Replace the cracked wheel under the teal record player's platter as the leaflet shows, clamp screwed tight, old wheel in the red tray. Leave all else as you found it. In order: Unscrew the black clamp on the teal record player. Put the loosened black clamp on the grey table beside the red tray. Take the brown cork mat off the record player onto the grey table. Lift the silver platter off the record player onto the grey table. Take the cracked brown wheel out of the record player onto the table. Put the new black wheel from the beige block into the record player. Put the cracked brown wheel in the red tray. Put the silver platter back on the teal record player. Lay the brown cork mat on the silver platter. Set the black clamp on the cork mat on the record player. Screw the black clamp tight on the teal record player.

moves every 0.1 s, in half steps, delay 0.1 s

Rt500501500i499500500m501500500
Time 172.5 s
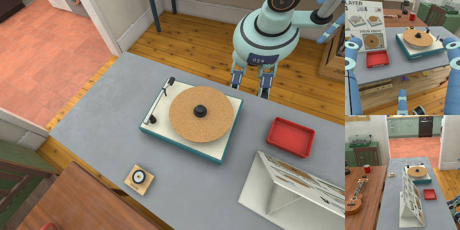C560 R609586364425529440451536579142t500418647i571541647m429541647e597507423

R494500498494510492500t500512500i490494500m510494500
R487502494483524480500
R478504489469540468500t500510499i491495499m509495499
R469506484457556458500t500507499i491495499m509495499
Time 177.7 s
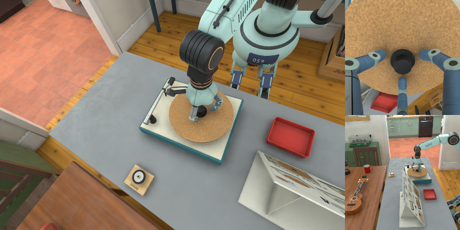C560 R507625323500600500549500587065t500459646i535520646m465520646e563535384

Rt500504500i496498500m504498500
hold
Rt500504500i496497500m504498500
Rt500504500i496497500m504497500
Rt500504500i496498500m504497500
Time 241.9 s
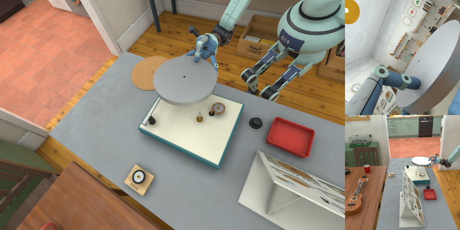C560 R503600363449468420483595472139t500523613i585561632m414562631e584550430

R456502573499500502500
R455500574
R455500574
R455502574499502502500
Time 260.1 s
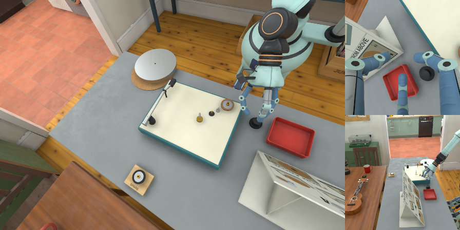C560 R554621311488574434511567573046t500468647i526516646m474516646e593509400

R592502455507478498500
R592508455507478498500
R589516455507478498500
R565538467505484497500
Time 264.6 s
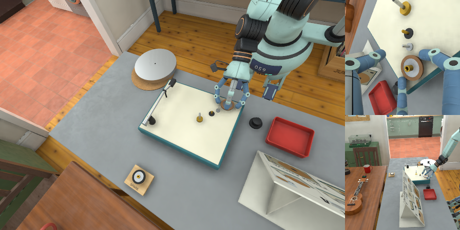C560 R532632331472568433526573563065t500459647i535520646m465519647e584512395

R498504499m500502500
R500506497i500501501
Rm500503500
Ri500503501
Rm499505501
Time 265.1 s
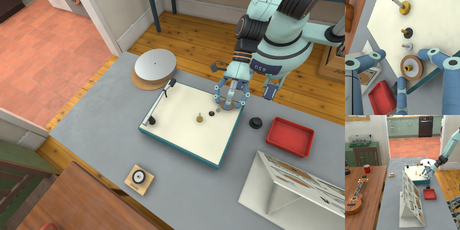C560 R532632331471568433526573563064t500458647i535518646m465518646e584512395

Ri500504501
Ri492498501m507498501
Ri492499500m507499501
Ri493500500m506500501
R498502499i499502501m501503501
Ri500503501m500504501
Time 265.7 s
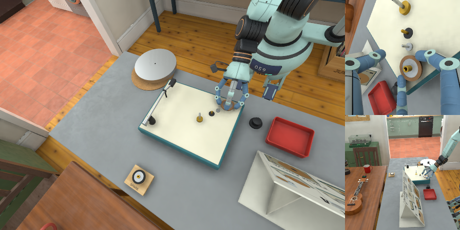C560 R532633330472568433526573563058t500458647i531516647m469516647e584512395

Rm499504501
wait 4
R500490500
R500478500
R498472499i498501500m501501500
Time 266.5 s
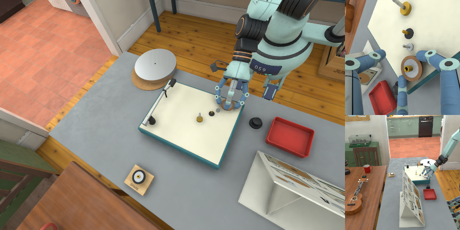C560 R532631330472568433526573563061t500458647i531519648m468519648e585512395

R500474500i497500500m502500500
R500484500i498499500
R500494500
hold
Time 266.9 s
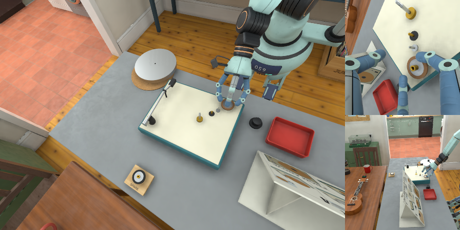C560 R532627330471568433526573563058t500458647i529519648m469519648e589510399

hold
hold
hold
Ri507502499m495501499
R500502500
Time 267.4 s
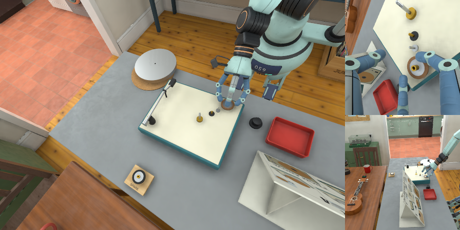C560 R532627330472568433526573563058t500458647i529518648m470519648e589510399

R502512501
R502524501
R500526500
R500522500
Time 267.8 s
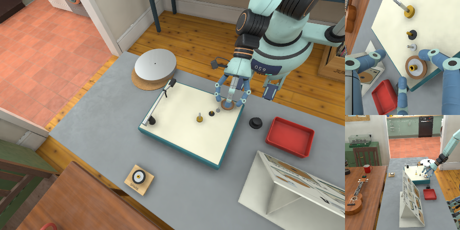C560 R533629330472568433526573563065t500458647i535520647m465520647e587510397

R500512500
hold
R500502500
Rm499502500
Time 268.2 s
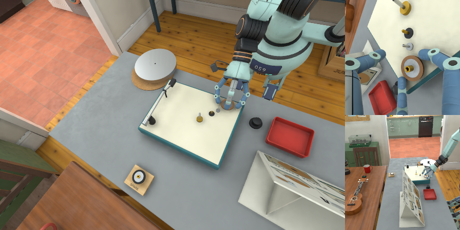C560 R533632331472568433526573563065t500459647i536519647m465519647e584512395

Rt500506500i495499500m505499500
hold
R500502500t500506500i495498500m505498500
Rt500506500i495498500m505498500
Ri499500500m504498500
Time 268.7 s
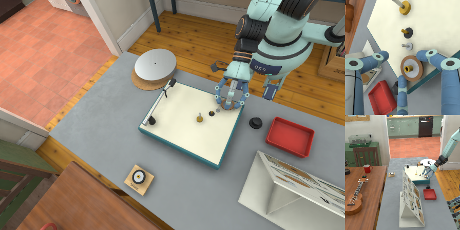C560 R533632331472568433526573563055t500465647i532518647m469517647e584512395

Rt500504498i494497498m506497498
Rt500509496i487493495m513493495
Rt500514495i479489492m520489492
Rt500513495i478489491m521490491
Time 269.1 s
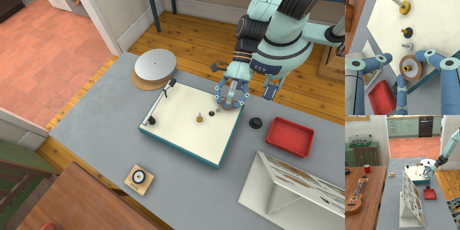C560 R533632331472568433526573563045t500473644i530514646m471513646e584512395

Rt500507497i479492492
Rt500488505i498503502m502507502
hold
R500502500i497505502m503509502
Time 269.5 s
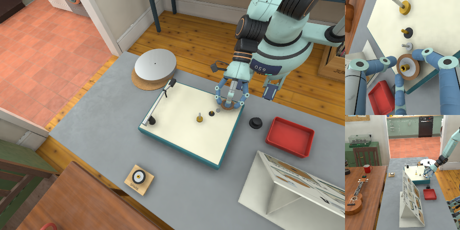C560 R533632331471568433526573563043t500476644i531511646m471512646e584512395

Rt500496501i495504501m504505501
Ri493504500m504503500
Ri492503499m505503500
Ri492503498m505503499
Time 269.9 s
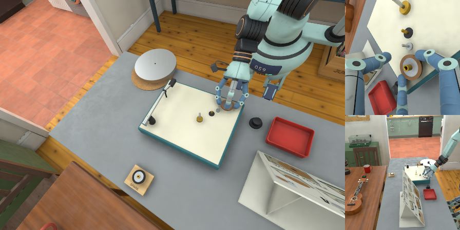C560 R533632331472568433526573563050t500469647i531516648m470516648e584512395

Ri491502498m506502499
Ri491502498
Ri491501498m507502498
Ri490501498m508502498
R500500500i490501497m509501498
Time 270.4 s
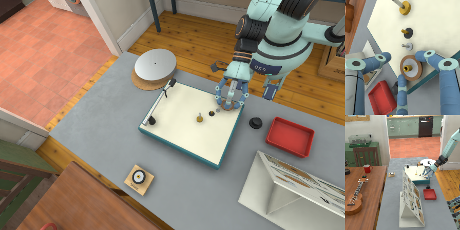C560 R532632331471568433526573563050t500469647i530517648m470517648e584512395

R500490500i489500497
R500478500m510500498
R500472500i489498497m511499497
R500474500i488498497
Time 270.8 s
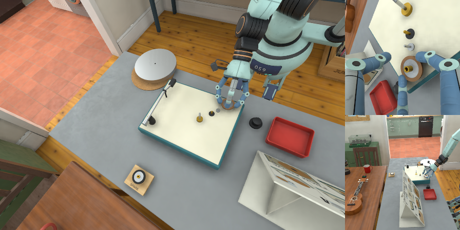C560 R533630330472568433526573563051t500469647i529518647m470518648e586511397

R500484500i488497497m512498497
Rm513498497
Ri487496496m513497496
Rm514497496
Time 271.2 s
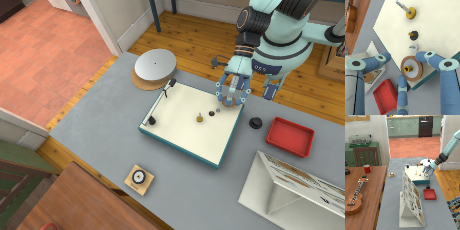C560 R533626331471568433526573563051t500469647i529518647m470518647e589509399

R504500498i486496496m514496496
R519500487500496500500i486496496m515496496
R536500473501490498500
R555500460504484498500i485496496m516496496
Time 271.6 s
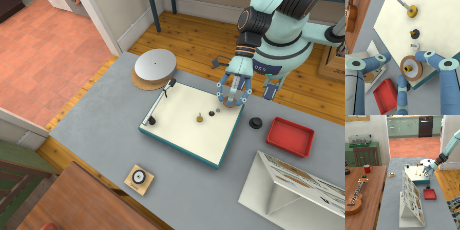C560 R534626329472568432526573563050t500469647i529517647m470517647e589509399

R567502452506482500500
R570502449506480500500i484496495m516496495
R572500446504480498500i483497495
R571500448504480498500m517497495
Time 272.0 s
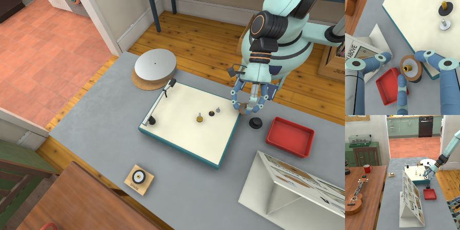C560 R548627320481571432517570569049t500469647i530516647m471516647e592509399

R571500450504480498500i482497495
R571502450504480498500m518497495
R572502446504478498500i481497495
R572502446504478498500m519497495
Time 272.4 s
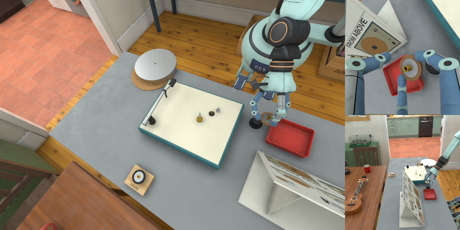C560 R564627308491574433508568573049t500469647i529515647m471516647e593510396

R571502448504480498500
R563516454504482498500i480497494m520497494
R555530460504484498500
R532538478501490498500
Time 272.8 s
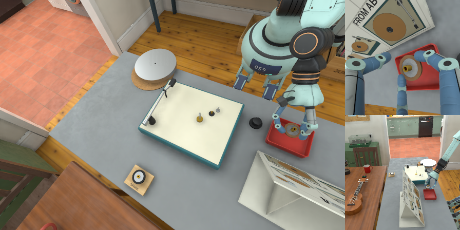C560 R580629297502576435497565576049t500469647i529515647m471516647e593512390

R513538490i479497494m521497494
R503524500
Ri478497493m521497493
R499502502m522497493
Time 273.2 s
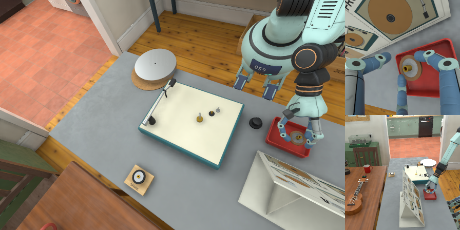C560 R584636294505577436494564576048t500469647i529515647m471516647e591515383

hold
Ri477497493
Rm523497492
R500510500
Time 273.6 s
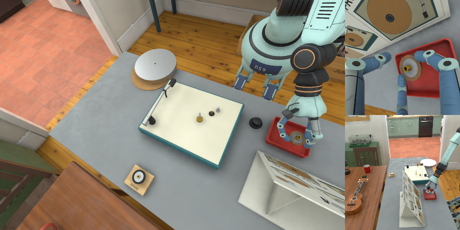C560 R584636294505576436494565576048t500469647i529515647m471516647e591515382

R500526500i476497492m524497492
R501538498
R501540498
R500536500i475497492m525497492
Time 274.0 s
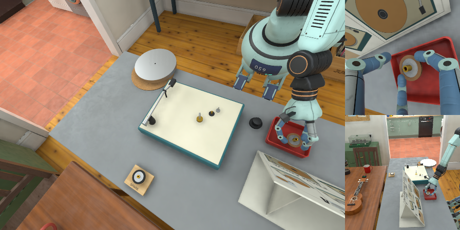C560 R584642294505576436494564576048t500469647i529515647m471516647e590517378

R499530502m525497491
R500520500
R500508500i474497491m526497491
hold
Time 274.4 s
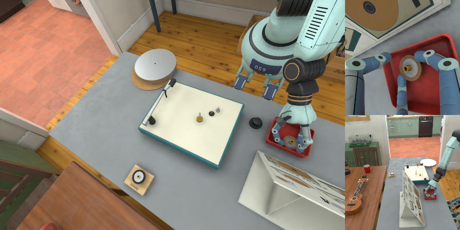C560 R584648294505576436494564576048t500469647i529515647m471515647e588521373

hold
Ri473497491
Rt500494500i478501492m522500492
Rt500491500i481503493m518502493
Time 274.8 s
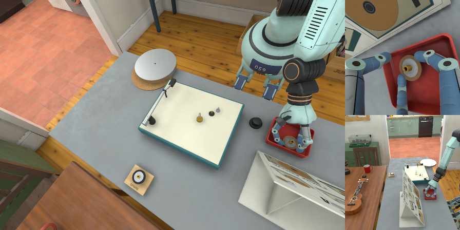C560 R584647294505576436494565576048t500469647i529516647m471516647e588521373

Ri482503493m517503493
Ri484503494m517503494
Ri485502495m516502495
Ri486501495m515502495
Ri487501496m514501496
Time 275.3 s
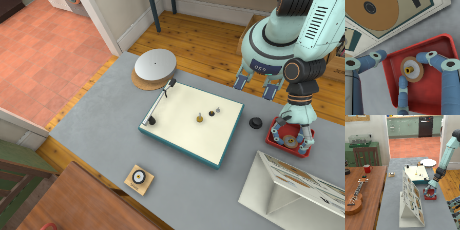C560 R584647294505576436494565576057t500460647i529520645m471519645e588521373

Ri487501497m513501497
Ri488501498m512501497
Ri489501498m511501498
Ri490501498m510501498
Ri491501499m509501499
Ri492501499m508501499
R500498500i493501500
R500478500i494501500m507501500
R500450500i495500500m506501500
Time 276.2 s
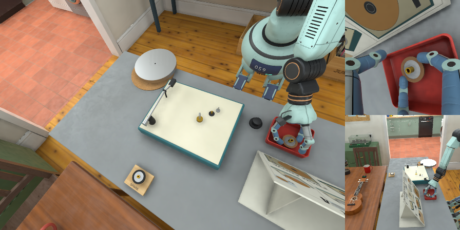C560 R584647294505576436494565576059t500460647i530521646m470520645e589521373

R500424500m505500499
R499406502i495499499m504500499
R488408505500502500500i496498499m503499499
R474414509499506502500i497498499
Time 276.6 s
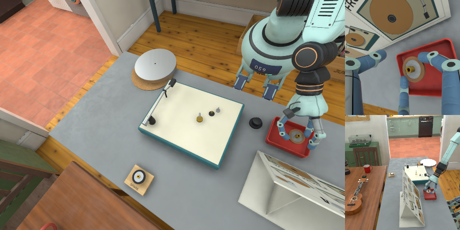C560 R584632294505576436494565576060t500460647i531522647m470522646e592513386

R452428519497512500500i498498499m502499499
R429450531496516499500i499498500m501498500
R412470538494520500500m500498500
R408486540494522500500i500498500m500498500
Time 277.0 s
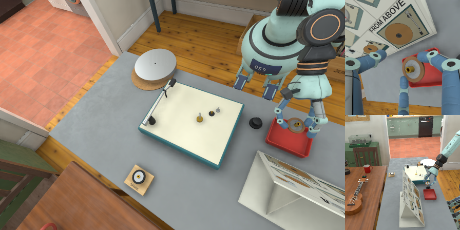C560 R574616299500575434500566575060t500460647i531520646m469522646e595508400

R404492542496522502500m499498500
R405494540496522502500i501499500
R403494536493522502500i501500500m498499500
R400494533495522503500i503501500m498501500
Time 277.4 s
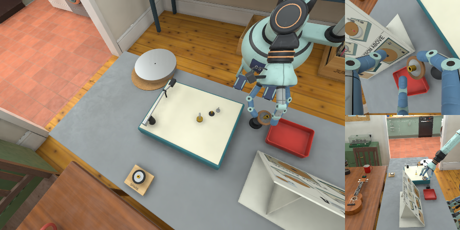C560 R553613307489572432511569571060t500460647i532519646m468519646e595508403

R400496522496522502500m498501500
R396498511496520502500
R395498494496518502500
R394500483499516502500
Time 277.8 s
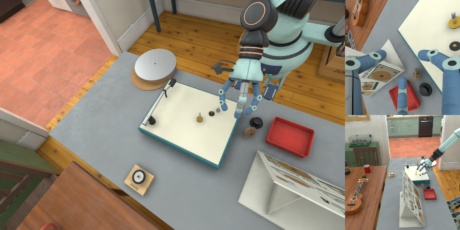C560 R531613312478569431521572566063t500460647i534519646m466520646e591509399

R400504469499512502500
R402506458499510502500
R403506451499510502500
R405506448499510502500
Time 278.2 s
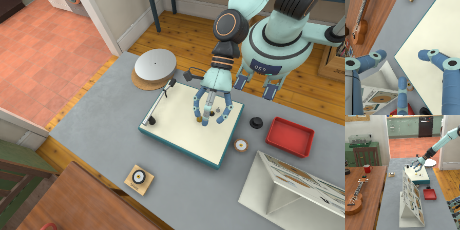C560 R508614307472569433527573563063t500460647i534520646m466520646e579515391

R408508448499508502500
R406508446499508502500
R404506446499508502500
R406506446499508502500
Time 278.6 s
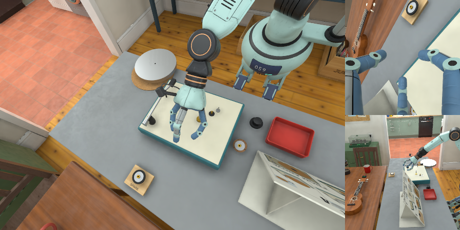C560 R488616296468569435531573561063t500460647i534520646m466520646e566525381

R408506448499508502500
R406508443499508502500
R408512442499508502500
R412520440499508502500
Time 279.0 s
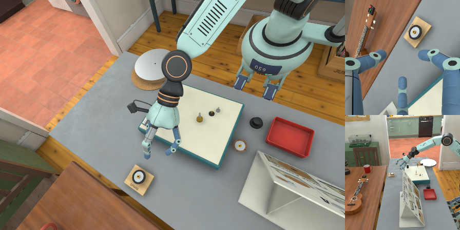C560 R467617285464569437534573560063t500460647i534520646m466520646e553539373

R424534441499506502500
R443550443
R461554451497502503500
R477546462
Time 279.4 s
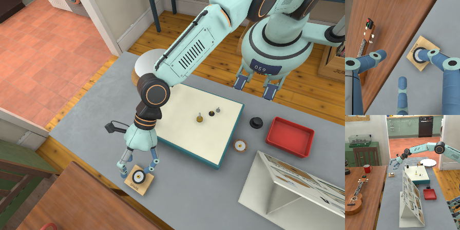C560 R451624274462569439537572559063t500460647i534520646m466520646e541562365

R490528475
hold
hold
R501500498
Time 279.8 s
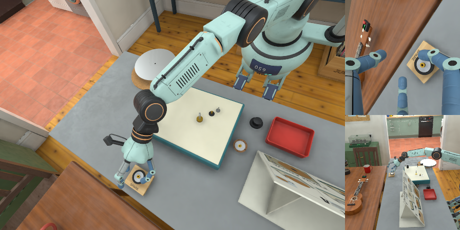C560 R447631268461568438536573558063t500460647i534520646m466520646e538575362

R501502498
R500512500
R499526502
R497536503
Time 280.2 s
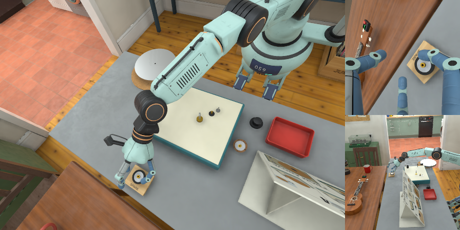C560 R448632268460568438536573557063t500460647i534520646m466520646e538575362

R497536503
R499534502
R499532502
R499528502
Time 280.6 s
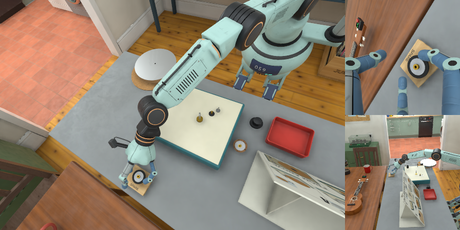C560 R447639269460568438536573558063t500460647i534520646m466520646e538578362

R500522500
R500512500
R500504500
hold
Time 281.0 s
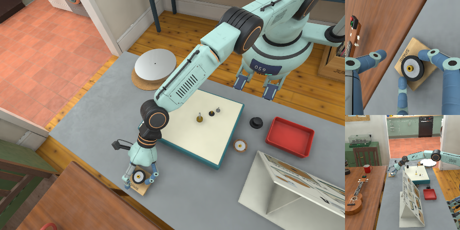C560 R447644269460568438536573557063t500460647i534520646m466520646e537581362

hold
R502500501t500503500i498499500m502499500
Rt500505500i496498500m504498500
Rt500505500
R499500502t500505500i496498500m504498500
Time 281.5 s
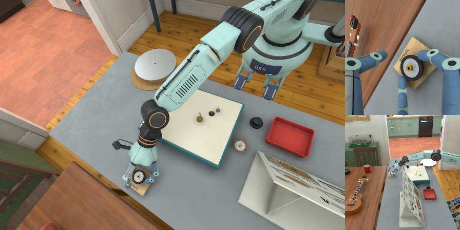C560 R447644269460568438536573557059t500462647i533519646m467519646e537580362

Rt500505500i500501500m504498500
R500500500t500503499i496498499m503498499
Rt500507498i489494497m510494497
Rt500512495i481489493m517490493
